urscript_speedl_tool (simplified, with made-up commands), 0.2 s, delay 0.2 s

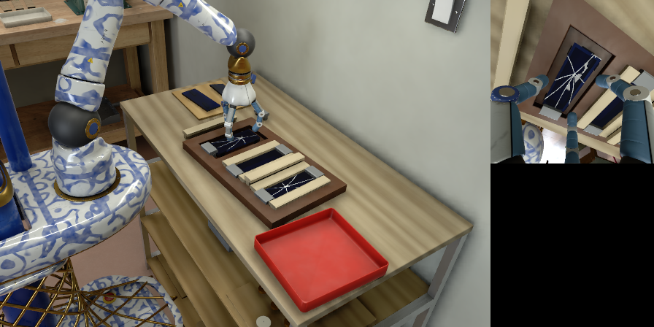R 1 680 1092, -1 100 1, 60 1 -80, 82, tips 0 -49 147, 42 24 146, -43 25 147. Base. Camera 1592, 2 59 80, 100 -3 0

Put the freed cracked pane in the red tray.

speedl(in_tool([-0.001, -0.003, 0.011, 0.00, 0.00, 0.00]), a=5)
rq_move(108)
set_thumb([0.000, 0.000, 0.000])
set_index([0.000, 0.000, 0.000])
set_middle([0.000, 0.000, 0.000])
set_base([0.000, 0.000, 0.00])
